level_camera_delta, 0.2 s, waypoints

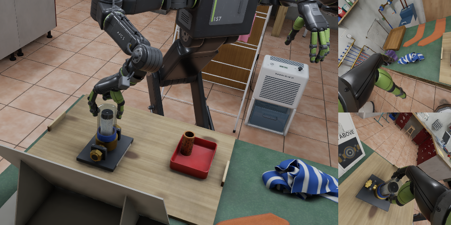R -105 616 841, 2 100 -1, -95 2 30, 52, tips 8 12 124, 26 78 125, 7 80 125, -11 43 56, -22 42 51. L 455 414 989, 0 100 0, -43 0 90, 96, tips 15 12 123, 21 -106 124, 4 -106 125, -13 -107 122, -28 -104 102. Base. Camera 777, 7 57 82, 99 -12 0

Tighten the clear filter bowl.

R501499499500501499514t502491499i499509500m500509500r500499502l500499501 L500500500 B500500500
